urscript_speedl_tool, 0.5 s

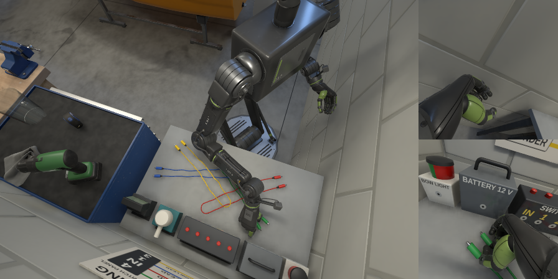R 140 957 -16, 34 92 -19, -49 0 -87, 15, tips 18 26 106, 17 68 108, 6 44 74, -10 40 66, -21 39 60. L 504 873 496, -13 44 -89, -98 -18 5, 27, tips 15 -26 124, 21 -68 126, 4 -68 126, -12 -68 122, -28 -71 109. Base. Camera 954, -7 92 38, 100 7 0

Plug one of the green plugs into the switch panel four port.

speedl(in_tool([0.001, 0.000, -0.001, -0.10, 0.01, 0.24]), a=5) # right
rq_move(240) # right
set_thumb([0.002, 0.011, -0.001]) # right
set_index([0.003, -0.016, 0.000]) # right
set_middle([0.000, 0.000, 0.000]) # right
set_ring([0.000, 0.000, 0.000]) # right
set_little([0.000, 0.000, 0.000]) # right
speedl(in_tool([0.000, 0.000, 0.001, 0.00, 0.00, 0.00]), a=5) # left
rq_move(184) # left
set_thumb([0.000, 0.000, 0.000]) # left
set_index([0.000, 0.000, 0.000]) # left
set_middle([0.000, 0.000, 0.000]) # left
set_ring([0.000, 0.000, 0.000]) # left
set_little([0.000, 0.000, 0.000]) # left
set_base([0.000, 0.000, 0.000])
